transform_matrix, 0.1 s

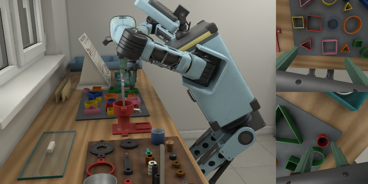R 414 -195 915, 0 0 -100, -60 -80 0, 42. L 421 99 1051, 0 0 -100, 0 -100 0, 110. Base. Camera 246 1470 1328, 8 -96 -28, -100 -7 -2
right matrix: 0.798 -0.603 0.000 0.414 -0.603 -0.798 0.000 -0.195 0.000 0.000 -1.000 0.915; gripper: 0.042
left matrix: 1.000 0.002 0.000 0.421 0.002 -1.000 -0.001 0.099 0.000 0.001 -1.000 1.051; gripper: 0.110
base: 0.000 0.000 0.000

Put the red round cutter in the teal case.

right matrix: 0.798 -0.602 0.001 0.415 -0.602 -0.798 0.001 -0.198 0.000 -0.001 -1.000 0.908
